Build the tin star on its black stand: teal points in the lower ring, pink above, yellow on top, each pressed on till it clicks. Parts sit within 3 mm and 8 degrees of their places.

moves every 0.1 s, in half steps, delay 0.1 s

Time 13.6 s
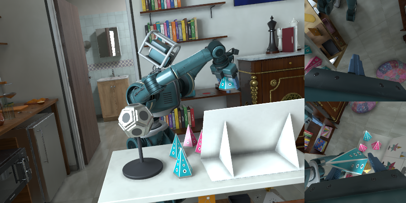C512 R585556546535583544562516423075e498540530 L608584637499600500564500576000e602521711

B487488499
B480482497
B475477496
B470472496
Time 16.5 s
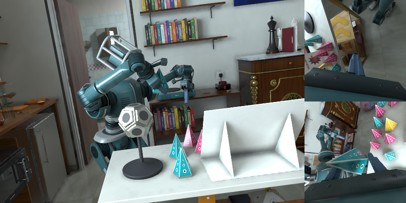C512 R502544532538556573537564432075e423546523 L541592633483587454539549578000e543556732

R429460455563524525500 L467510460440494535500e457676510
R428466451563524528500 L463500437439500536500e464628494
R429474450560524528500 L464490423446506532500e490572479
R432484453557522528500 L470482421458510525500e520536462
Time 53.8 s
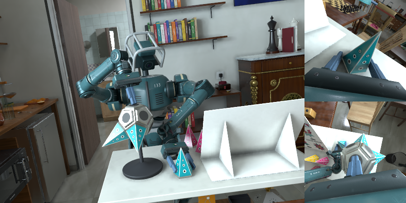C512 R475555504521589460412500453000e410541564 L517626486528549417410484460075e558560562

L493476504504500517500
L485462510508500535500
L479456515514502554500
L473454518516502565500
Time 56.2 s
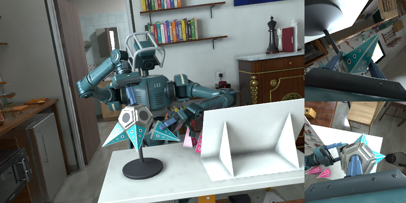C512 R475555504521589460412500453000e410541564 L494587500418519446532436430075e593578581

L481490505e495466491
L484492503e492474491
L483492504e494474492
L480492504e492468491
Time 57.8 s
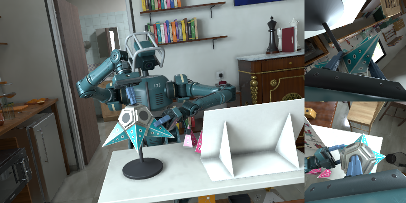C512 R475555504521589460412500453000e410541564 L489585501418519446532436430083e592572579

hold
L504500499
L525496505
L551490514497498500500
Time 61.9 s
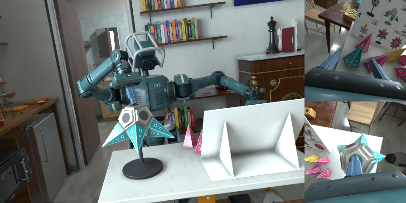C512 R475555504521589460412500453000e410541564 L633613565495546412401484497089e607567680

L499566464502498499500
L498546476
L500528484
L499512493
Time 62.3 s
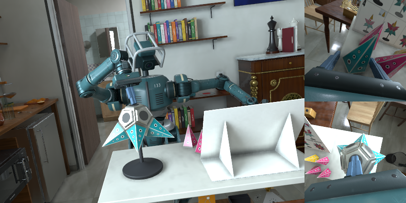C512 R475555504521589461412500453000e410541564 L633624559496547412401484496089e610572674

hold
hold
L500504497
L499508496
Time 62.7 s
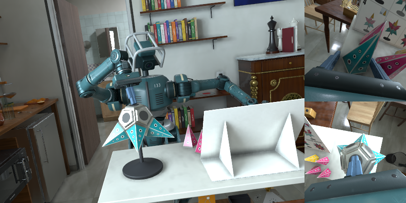C512 R475555504521589460412500453000e410541564 L633624559496547412401484496089e611572673

L499506496
hold
hold
L500504497501502502460
L500504497501502502460
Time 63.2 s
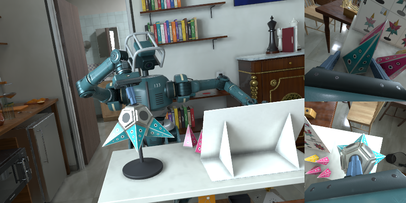C512 R475555504521589460412500453000e410541564 L633625558497547412401485496088e611573673

L497504497501502502460
L496504498501500502460
L496504498501500502490
L499504498501500502490
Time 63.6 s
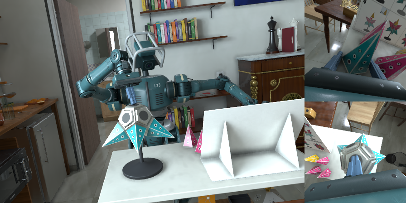C512 R475555504521589460412500453000e410541564 L633625558496547412401484496075e611573673

L499494498500502500490
L499480498
L496452498498506494500
L492422496497514487500
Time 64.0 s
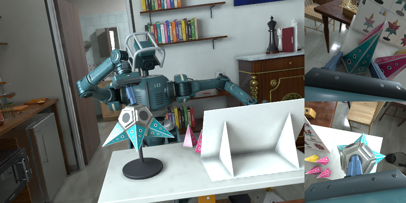C512 R475555504521589460412500453000e410541564 L633623558495547412401484497075e611572673

L481398490496520480500
L469384482495528473500
L452384470493536464500e502488496
L437394462489542459500
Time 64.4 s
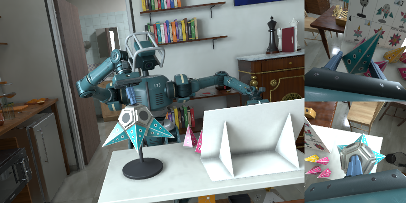C512 R475555504521589460412500453000e410541564 L628602556489545412401500512075e610564675

L421412459486546455500
L409430464484546453500
L399446467483548452500
L391460469480550451500
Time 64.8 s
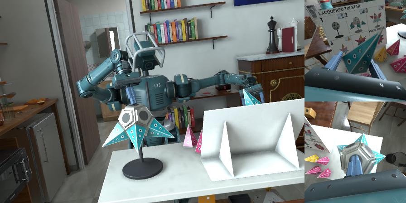C512 R475555504521589460412500453000e410541564 L612583549475543413415534541075e612565671

L385472471479552453500
L383484473479550453500
L379494471477550451500
L378500472476550452500
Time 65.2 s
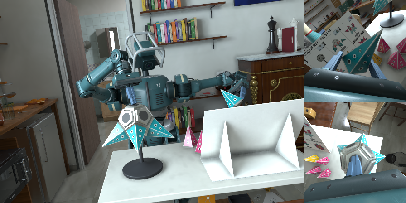C512 R475555504521589460412500453000e410541564 L583576543457542420460571558075e616566659

L376506474473550452500
L376512474473550452500
L373518473473548452500
L373520473471546453500
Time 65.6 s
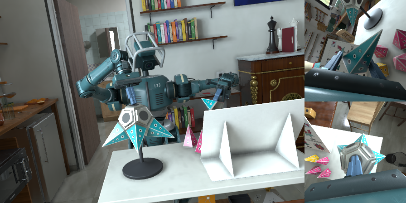C512 R475555504521589460412500453000e410541564 L560577539445544429505587549075e619566646

L372522475470546455500
Re502508496 L373524476468546456500e486502381
L372524475467544455500e474496376
L374522475466542456500
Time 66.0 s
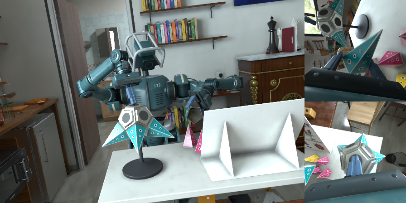C512 R475555504521589461412500453000e410541564 L531582535437548439548586518075e617568621

L377522478466540456500
L384518483465538459500
L389510483465534461500e434486399
L391506479462534461500
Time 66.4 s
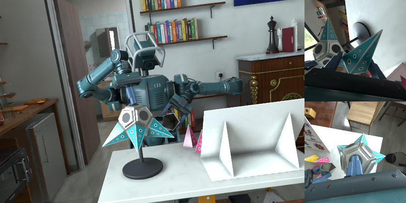C512 R475555504521589460412500453000e410541564 L504586531436553444572565478075e606567595

L407500473466530466500
L437494472478520477500
L467492476487510487500
hold
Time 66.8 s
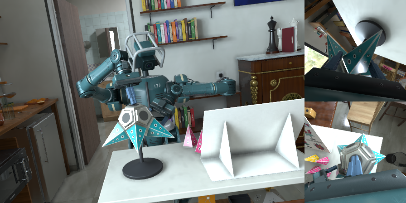C512 R475555504521589461412500453000e410541564 L484586527437554445577538449075e591563578

L500500494
L503500497500500500500
hold
hold
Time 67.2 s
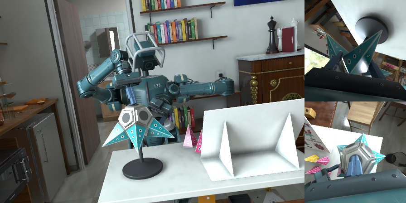C512 R475555504521589460412500453000e410541564 L483586525437554445577535447075e590563577

hold
L494494492
L489488483
L487488482
L491492484
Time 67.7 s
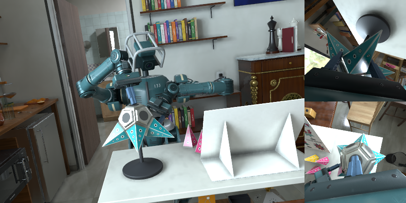C512 R475555504521589460412500453000e410541564 L482584523437554445577535447075e588562576

L490492485
L489492483
L489490481
L486488478
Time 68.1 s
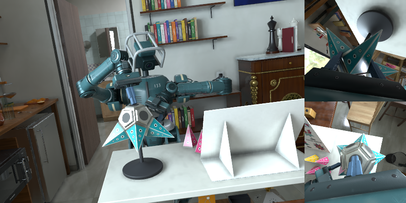C512 R475555504521589460412500453000e410541564 L480583521437555445577535447075e586561574

L485488476496500501500
L488490479
L496498493
R503520500 L504506505
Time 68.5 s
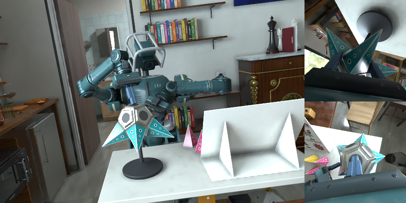C512 R475555504520589460412499453000e410541564 L480582521438557446577535447075e585560574

R500504500 L505506506
R499490498
R499486498
hold
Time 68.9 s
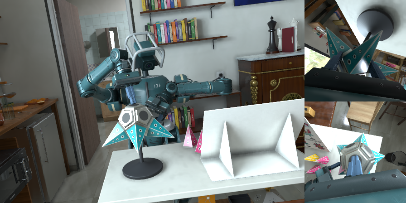C512 R475554504520590462412500453000e411540564 L480582521437554444577535447075e586561575

hold
hold
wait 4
R501500502500500500540 L505506506502502499513
R501500502500500500540
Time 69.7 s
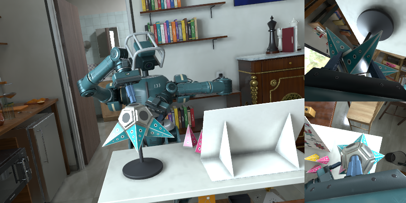C512 R475553504520590462412500453000e412540564 L480582521437554444577535447075e586561575

R501500502500500500540 L504504505
R500500500500500500540
R500500500500500500540
R500500500500500500540
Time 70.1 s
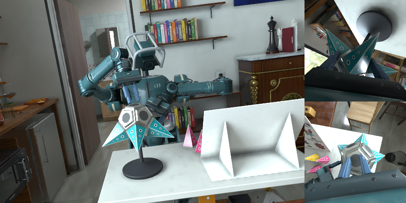C512 R475553504520590462412500453032e412540564 L481583521437554445577535446088e587561575

R500500500500500500540
R500500500500500500540
R500500500500500500534
hold
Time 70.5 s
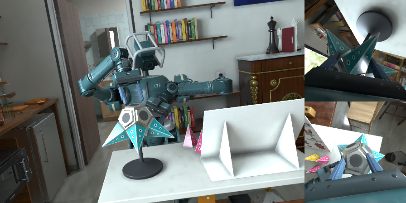C512 R475553504520590462412500453072e412539564 L481583521437554445577535446088e587561575

hold
hold
hold
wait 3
L512498505
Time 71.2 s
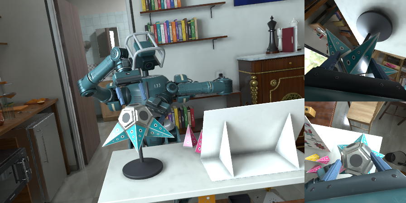C512 R475553504520590462412500453088e412539564 L481583521437554445577535446088e587561575

L534494516
L560490525501494502500
L585486533504488499500e563492559
R511496509500496500500 L602484534506486498500e569486576
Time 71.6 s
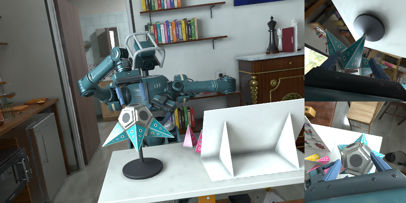C512 R475553504520590462412500453088e412539564 L493581526439555443579535450088e597561584

R529488528502488499500 L608482535507484496500
R555484550502474496500 L612484537508484494500
R579486572502462493500 L613482535509486492500
R589496584504454492500 L615484534511488491500
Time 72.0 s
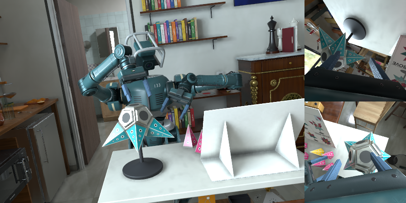C512 R484551512527590466419502441088e413539564 L514578533447560439585534460088e607560597

R593508589505448491500 L615486534511488488500
R593520592505444491500 L615488534513490487500
R590532589504442489500 L613488535516492484500
R585546586504442489500 L613490535517496483500
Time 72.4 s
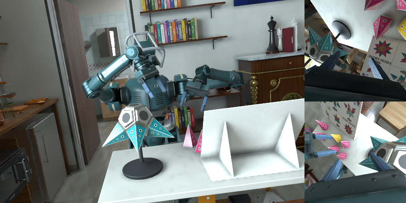C512 R504553532543589483449508415088e418542562 L539575539458568440591529470088e616561616

R580562579504440489500 L612494534518498485500
R570580571505440491500 L598498530515500487500
R557594559505444491500 L576500522509500492500
R543604545505454491500 L548502514505500496500
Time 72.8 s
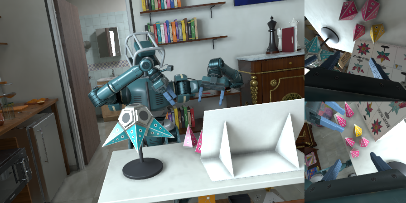C512 R522571549552585510497514401088e427558558 L563574546467579448594522474088e619564631

R530606530504466492500
R521598519502480496500
R513580510 L500500500
R508560504500498500500
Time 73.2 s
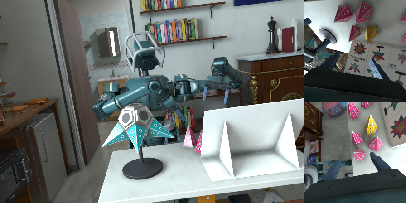C512 R527590554552583520514515402088e429569557 L565574547467579449594522474088e619565632

R506538500
R503520500
hold
hold
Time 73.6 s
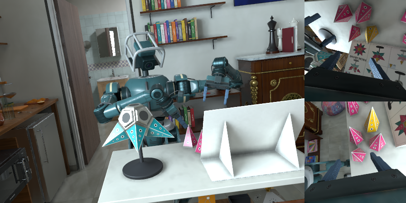C512 R528597554552583521514515402088e429574557 L565574547467579449594522474088e619565632

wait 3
R499500498
L502498499
R499500498
L500500500
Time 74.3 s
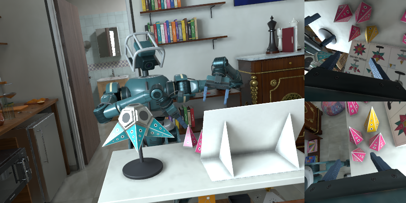C512 R528597554552583521514515402088e429575557 L565574547467579449594522474088e619565632

hold
R501504502
R508530504
R516560507
R523584509
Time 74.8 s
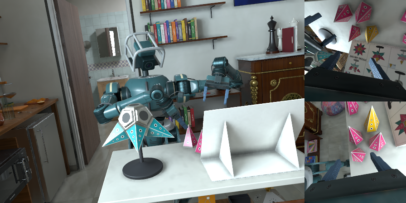C512 R528600554552583521514515402088e429576557 L565574547467579448594522474088e619565632

R527594511
R525588511
R518570509
R512548505
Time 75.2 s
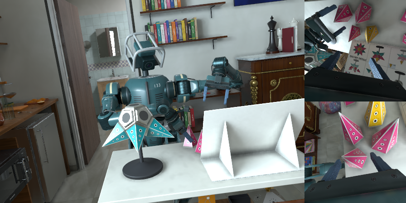C512 R534620557552583521514516402088e433587559 L565574547467579449594522474088e619565632

R507528502
R503512500
R501504502
hold
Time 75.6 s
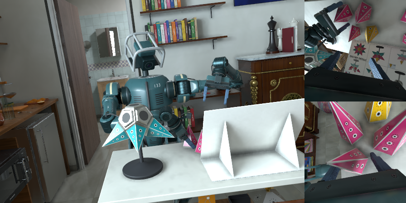C512 R535626557552583521514516402088e434589560 L565574547467579449594522474088e619565632

hold
R500500500500500500460
R500500500500500500460
R500500500500500500460
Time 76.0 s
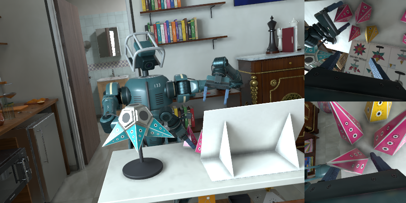C512 R536626557552583521514516402085e434589560 L565574547467579449594522474088e619565632

R500500500500500500460
R497494500500500500490 L504500502503498500500
R493474501500500500490 L522504508509490505500
R481448503498500501490 L542510512519480510500
